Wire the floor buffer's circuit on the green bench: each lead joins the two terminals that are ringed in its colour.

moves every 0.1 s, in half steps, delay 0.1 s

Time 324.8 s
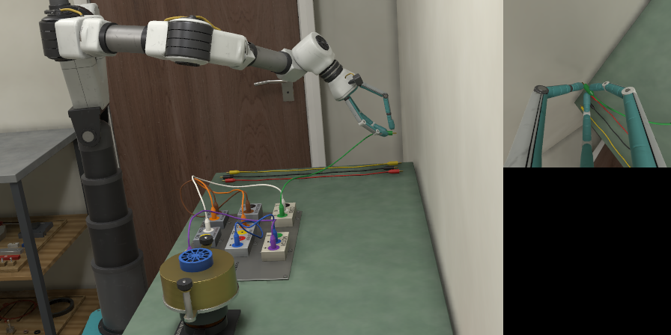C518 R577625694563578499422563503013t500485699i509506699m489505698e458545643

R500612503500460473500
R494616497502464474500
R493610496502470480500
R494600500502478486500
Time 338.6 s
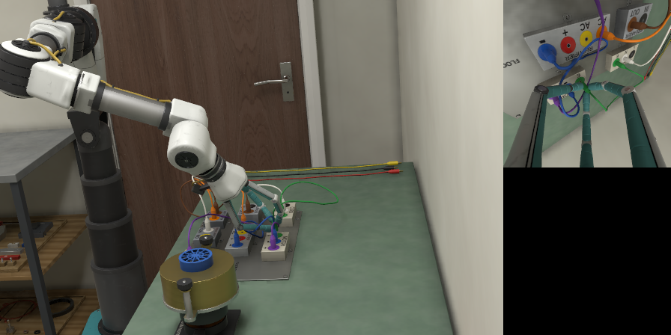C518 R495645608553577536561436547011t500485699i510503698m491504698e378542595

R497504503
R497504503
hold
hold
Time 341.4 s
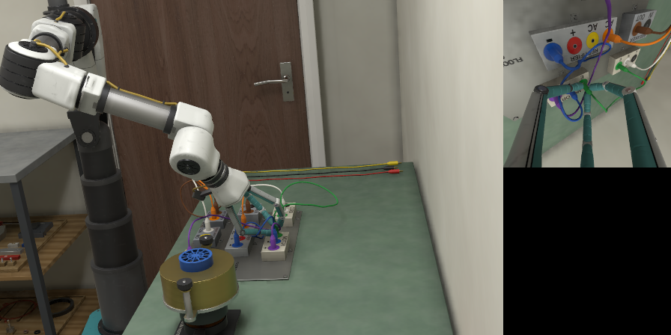C518 R495647607551577539558436550013t500485699i510505698m490506698e380543595

R497496506499506501500
R499496504
R499496504500502500500
hold
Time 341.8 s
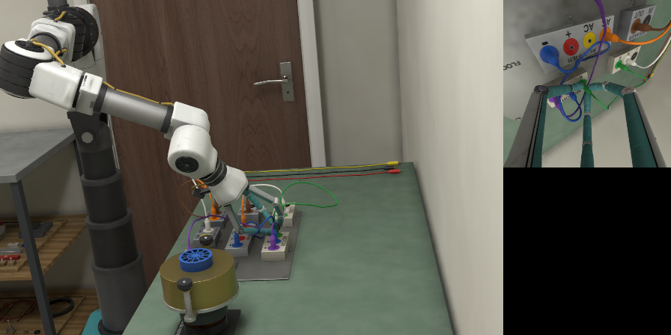C518 R495647608552577537560436548012t500485699i510505698m490506698e379543595

hold
hold
R499494504489500515500t500502499i500501501m499500501
R503490506481500529500t500507498i495498499m505497499
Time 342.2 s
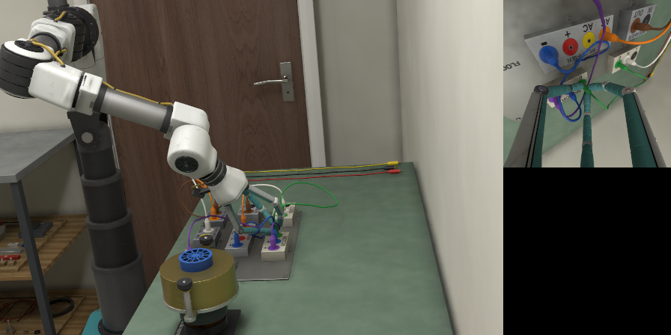C518 R495647608553577536561436547012t500485699i510504698m490506698e379543595

R510484512469500545500t500511496i488494496m511493496
R518484513464502554500t500512496i484492494m516491494e580508508
R520484513458502557500t500496502i502503501m499501501e608508515
R520484513458502557500t500494503e627504525
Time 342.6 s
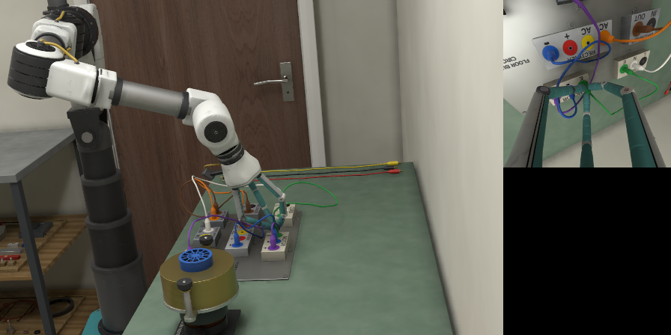C518 R495647609531592523573462556007t500492697i509503698m490505698e385544596

R519484512462502550500t500493503i503505501m499502501
R516484512469502542500t500497501i502504501
R509488508480502528500t500501500i500501501
R503490506i500499500
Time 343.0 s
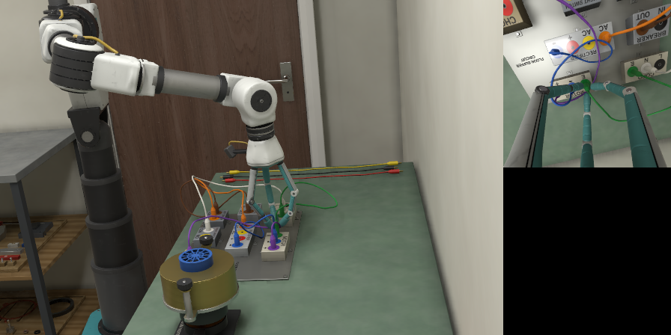C518 R497645609504600503580495560016t500485700i512508700m489507699e404544600

hold
hold
hold
hold
hold
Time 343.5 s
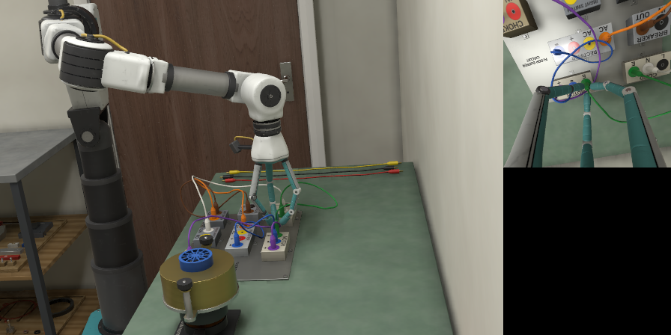C518 R497645609500600500580500559014t500487700i512507699m489507699e409544601

hold
R496498502
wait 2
Rt500506500i496497500m504497500
hold
Rt500506500i496498500m504497500
Rt500501500i499500500m501500500
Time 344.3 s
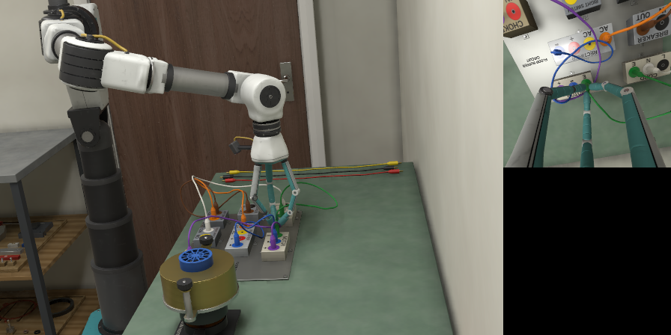C518 R497645609500600500580500559007t500491700i510505700m491505700e409544601

Rt500507497i492496497m507496497
Rt500513495i486491494m514492494
Rt500516493i481488491m519489491
Rt500515494m518490492
